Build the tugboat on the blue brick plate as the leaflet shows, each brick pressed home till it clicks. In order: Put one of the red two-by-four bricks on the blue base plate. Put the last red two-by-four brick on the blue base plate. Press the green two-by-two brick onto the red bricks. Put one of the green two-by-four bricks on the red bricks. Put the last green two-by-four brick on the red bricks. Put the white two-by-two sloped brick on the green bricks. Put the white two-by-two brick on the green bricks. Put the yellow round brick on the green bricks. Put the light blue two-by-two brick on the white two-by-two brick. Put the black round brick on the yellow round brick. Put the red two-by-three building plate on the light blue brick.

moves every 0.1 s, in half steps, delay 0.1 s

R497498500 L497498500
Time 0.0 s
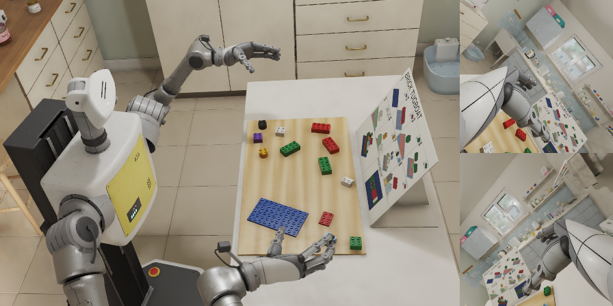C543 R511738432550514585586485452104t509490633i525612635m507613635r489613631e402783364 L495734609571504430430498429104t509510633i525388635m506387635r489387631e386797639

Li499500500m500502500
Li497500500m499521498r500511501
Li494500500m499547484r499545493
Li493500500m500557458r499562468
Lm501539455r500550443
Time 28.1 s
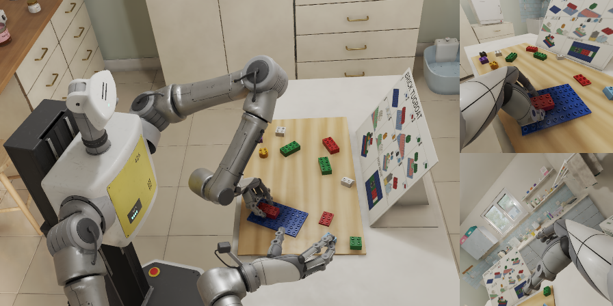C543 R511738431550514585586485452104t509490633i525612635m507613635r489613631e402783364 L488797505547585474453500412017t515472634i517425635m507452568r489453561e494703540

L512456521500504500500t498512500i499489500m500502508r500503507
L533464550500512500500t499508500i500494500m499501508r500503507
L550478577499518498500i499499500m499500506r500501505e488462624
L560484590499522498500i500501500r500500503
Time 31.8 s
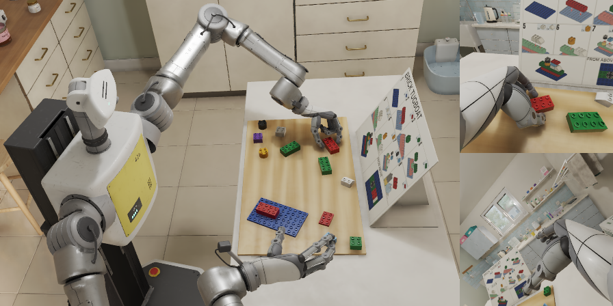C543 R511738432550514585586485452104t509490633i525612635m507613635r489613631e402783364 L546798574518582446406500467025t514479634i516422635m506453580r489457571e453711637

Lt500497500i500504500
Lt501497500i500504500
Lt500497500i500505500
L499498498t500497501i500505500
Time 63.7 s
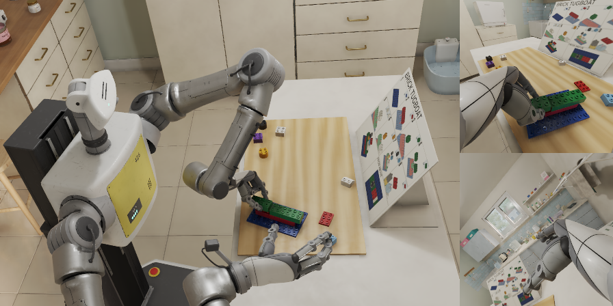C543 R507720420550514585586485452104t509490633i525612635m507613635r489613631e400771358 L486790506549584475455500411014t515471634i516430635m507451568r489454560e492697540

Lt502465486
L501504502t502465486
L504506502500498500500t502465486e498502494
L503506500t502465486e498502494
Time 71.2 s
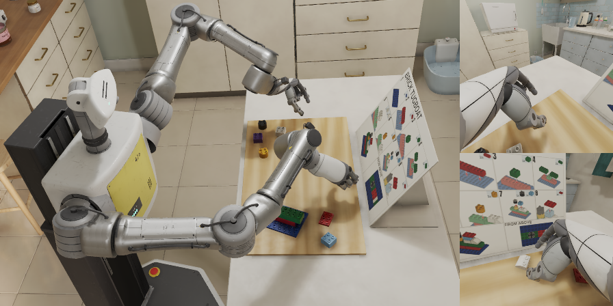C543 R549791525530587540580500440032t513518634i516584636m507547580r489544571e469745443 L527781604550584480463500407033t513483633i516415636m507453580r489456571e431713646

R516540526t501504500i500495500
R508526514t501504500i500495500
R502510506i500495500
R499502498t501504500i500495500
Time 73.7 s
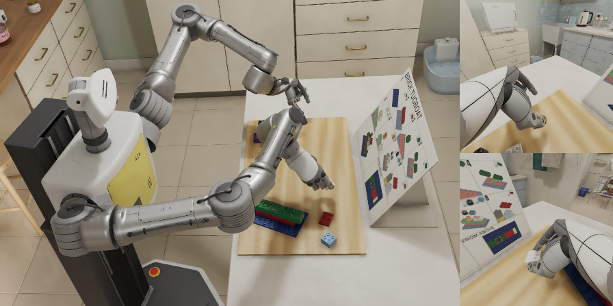C543 R534785516548586518533501406014t515529634i518570635m507548568r489546560e469732453 L527781604550584480463500407033t513483633i516415636m507453580r489456571e431714646

R452490468500538503500t504535486e496472522
R453492469500538503500t505535486e496476522
R455492471498538501500t505535486e494478516
R453494469500538503500t505535486e496482515
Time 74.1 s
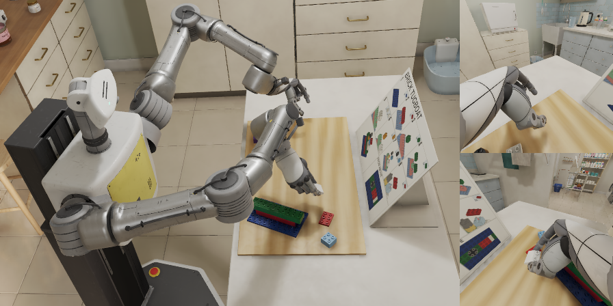C543 R525783509550586505508501400014t515529634i518570635m507548568r489546560e468725455 L527781604550584480463500407033t513483633i516415636m507453580r489456571e431714646

R453494469500538503500t505535486e496482515
R455496468500538503500t505535486e497484512
R455496468500538503500t505535486i505466485e497486510
R455500468500538503500t505535486e496482508
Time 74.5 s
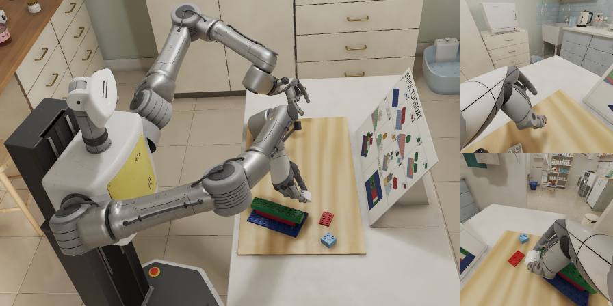C543 R517782503549587493484501401014t515529634i518570635m507548568r489546560e467720456 L527781604550584480463500407033t513483633i516415636m507453580r489456571e431714646

R456502470500536503500t505535486e496482508
R466510477500530500500t505535486e495486511
R476518483501520502500t505535486e498494511
R486514491501510502500t505535486e499496508
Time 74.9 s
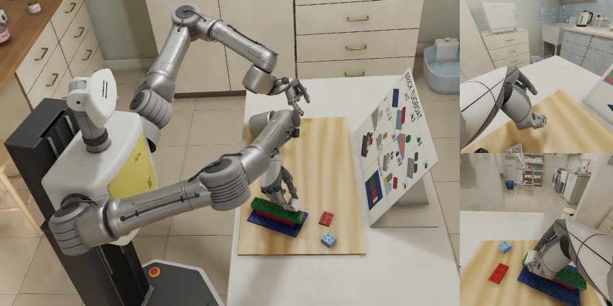C543 R507783496546587480457501410014t515529634i517570635m507548568r489546560e467716456 L527781604550584480463500407033t513483633i516415636m507453580r489456571e431714646

Rt505535486e500500507
Rt505535486
Rt505535486
Rt504535486
Rt504535486
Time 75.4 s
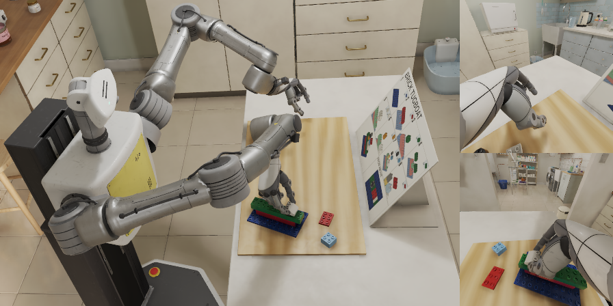C543 R506785495544587478453501411014t515529634i517570635m507548568r489546560e466715457 L527781604550584480463500407033t513483633i516415636m507453580r489456571e431714646

R499502498t504535486
R497506500499500498500t504535486e499502508
R497510500500500497500t504535486e498496514
R497506500t504535486e497492512
R497502500t504535486e497490512
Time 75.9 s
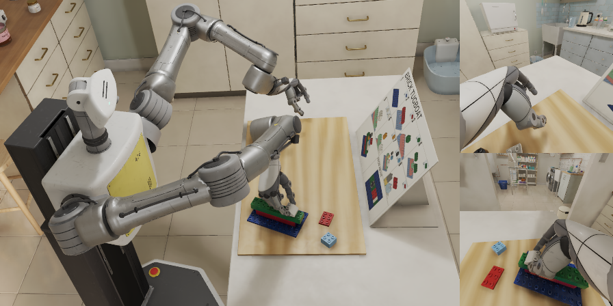C543 R506787495545587478453502412014t515529634i517570635m507548568r489546560e466715458 L527781604550584480463500407033t513483633i516415636m507453580r489456571e431714646

R496500501t504535486e497490512
R494500499t504535486e497490512
R495500496t504535486e496490508
R496500495t504535486e496492505
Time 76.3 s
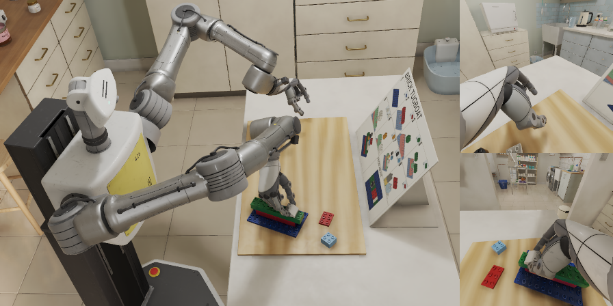C543 R506787495545587478453502412014t515529634i517570635m507548568r489546560e465712459 L527781604550584480463500407033t513483633i516415636m507453580r489456571e432713646

R499500496t504535486e496492508
R502500496t504535486e495490513
R502500499t504535486e496494515
R501500502t504535486e497498517
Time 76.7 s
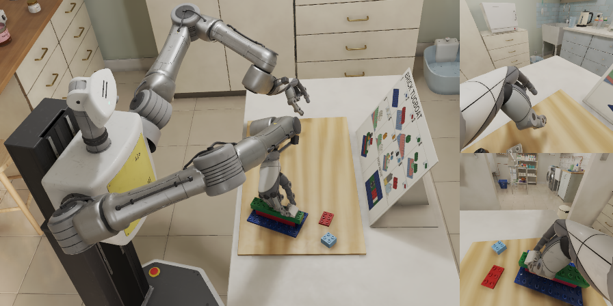C543 R506787495545587478453502412014t515529634i516570635m507548568r489546560e464709461 L527781604550584480463500407033t513483633i516415636m507453580r489456571e432714646

R498500504t504534486e496494518
R497502502t504534487e494492516
R497506500t504534487e497496512
R496512498t504534487e500504510
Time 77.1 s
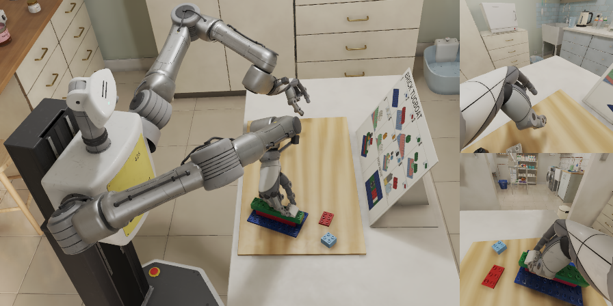C543 R506787495545587478453502412014t515530634i517570635m507548568r489546560e463707463 L527781604550584480463500407033t513483633i516415636m507453580r489456571e432713646

R498518497t504534486
R498520497t504534486
Rt504535486
Rt504535487
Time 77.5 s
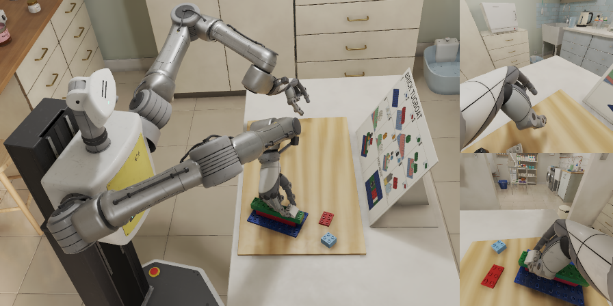C543 R506788495545586478453502412014t515529634i517570635m507548568r489546560e463707464 L527781604550584480463500407033t513483633i516415636m507453580r489456571e432713646

Rt504535487
Rt504535487
R497512500t501519495i502482494 L487498495
R497504500t500501500i500499500 L464500491501498502500
R497500500t500499500i500501500 L437506488501494502500
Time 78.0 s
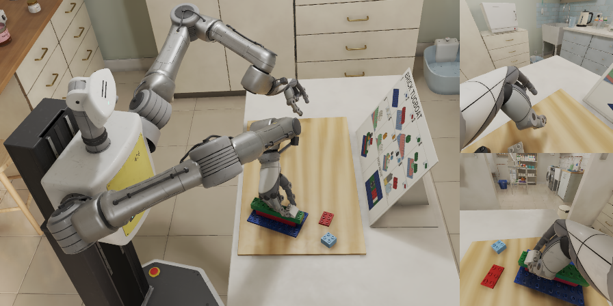C543 R506788495545586478453502412015t515528634i517570635m507548568r489546560e463707464 L525781604550584480463500407033t513483633i516415636m507453580r489456571e431714647

R497500500 L415512485501492504500
R497496500t500500499 L406518482501492504500
R496492498t500499500i501500500 L406524482501492504500
R498478497t499495500i500504500m500500501r500500501 L417524483501494504500
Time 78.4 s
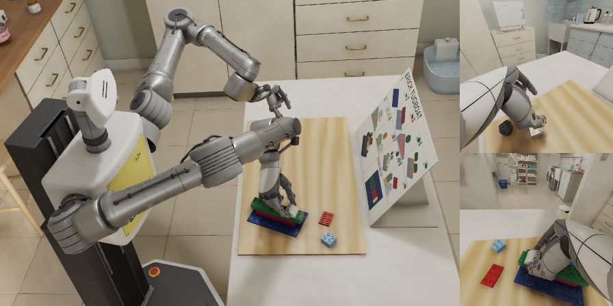C543 R506788495545587478454502411018t515526633i517572635m507548568r489546560e463707464 L508784601550585483468500405033t513483633i516415636m507453580r489456571e424718649

R498456497t499492500i500509500m500499506r500498505 L436520487502494503500
R497434490499492498500t498491500i499511500m500498508r500497507 L460512492502496503500
R495416476499476498500i499508500m500499508r500498507
R494406457500466497500t500498500m500500506r500499505 L493500497
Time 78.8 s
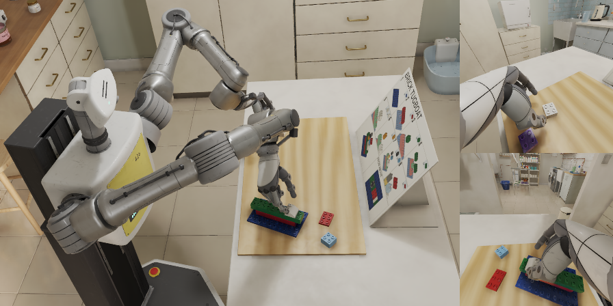C543 R506778494546586480458502409031t513517634i517582635m507547575r489544566e461701462 L497788599548586486472500404033t513483633i516415636m507453580r489456571e422718650

R491408443499464496500r500500504
R491418430499462496500i500501500m500500502
R493428421498462497500
R491438413499462498500
